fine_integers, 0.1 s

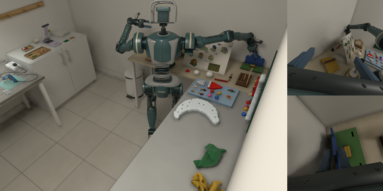R 294 -846 122, -14 -49 -86, -91 41 -8, 21. L 470 166 353, 7 -98 -18, -100 -7 -1, 110. Base. Camera -1584 -139 1148, 75 16 -64, 16 -99 -6
29408,-84565,12179,14335,-22857,4924,2071,47021,16628,35328,13980,-13104,11711,11000,0,0,0

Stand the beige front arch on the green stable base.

29354,-84587,12418,14242,-22974,5448,1471,47035,16644,35312,13977,-13104,11711,11000,-9,8,-1
